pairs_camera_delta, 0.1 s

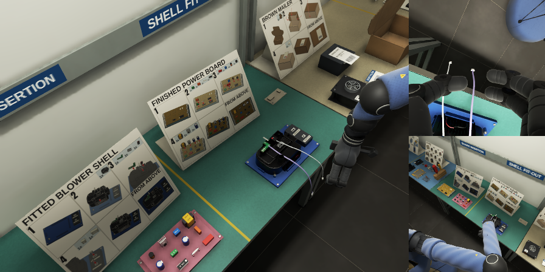R 447 134 1071, 0 69 73, -35 68 -64, 28, tips 0 -26 159, 15 24 160, -15 24 160. Base. Camera 1804, -7 -63 -78

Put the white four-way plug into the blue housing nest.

position x=+3 y=+24 z=+17 rotation rx=+1.8 ry=+6.9 rz=+12.9 grip=-1 thumb thumb_x=+0 thumb_y=+0 thumb_z=+0 index index_x=+0 index_y=+0 index_z=+0 middle middle_x=+0 middle_y=+0 middle_z=+0 | base forward=+0 left=+0 turn_left=+0.0
